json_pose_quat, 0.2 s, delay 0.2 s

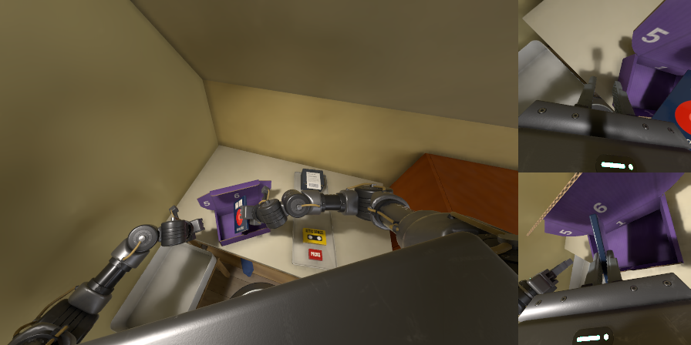R 454 -37 205, 51 39 -76, 0 -89 -46, 10. L 468 179 137, 43 -10 -90, 6 -99 14, 30. Base. Camera 124 -18 876, 61 -15 -78, -24 -97 0
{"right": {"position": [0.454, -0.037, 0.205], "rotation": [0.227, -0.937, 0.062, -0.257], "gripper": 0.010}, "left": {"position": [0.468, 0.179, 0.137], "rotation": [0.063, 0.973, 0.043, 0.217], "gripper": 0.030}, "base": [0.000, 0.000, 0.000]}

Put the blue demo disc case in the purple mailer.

{"right": {"position": [0.451, 0.029, 0.206], "rotation": [0.242, -0.936, 0.044, -0.253], "gripper": 0.007}, "left": {"position": [0.467, 0.178, 0.138]}}
